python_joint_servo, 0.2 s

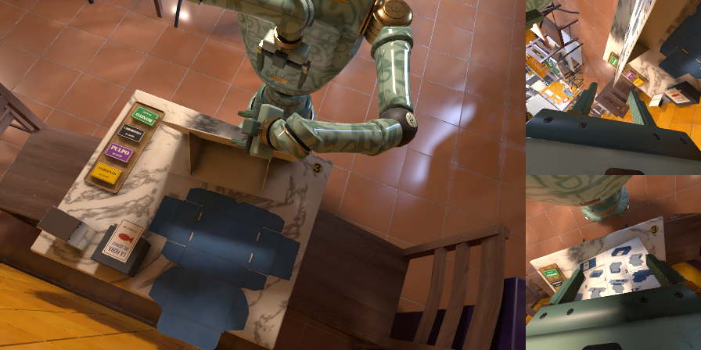R joints 124 6 -90 116 -94 98 -102, 282 38 1108, 0 0 -100, 0 100 0, 110. L joints 92 27 -64 80 149 -101 18, 507 27 1149, -21 -69 -70, 88 18 -45, 56. Torso joints 328. Base. Camera 893 204 1857, -39 -10 -92, -43 90 8
right.servo_j([2.161, 0.097, -1.568, 2.016, -1.649, 1.704, -1.773])
right.gripper.move(0.110)
left.servo_j([1.601, 0.466, -1.124, 1.397, 2.598, -1.762, 0.318])
left.gripper.move(0.056)
torso.move(0.328)
base.move(0.000, 0.000, 0.000)

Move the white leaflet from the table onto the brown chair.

right.servo_j([2.163, 0.097, -1.566, 2.015, -1.647, 1.706, -1.773])
left.servo_j([1.625, 0.456, -1.133, 1.388, 2.617, -1.821, 0.341])
torso.move(0.327)
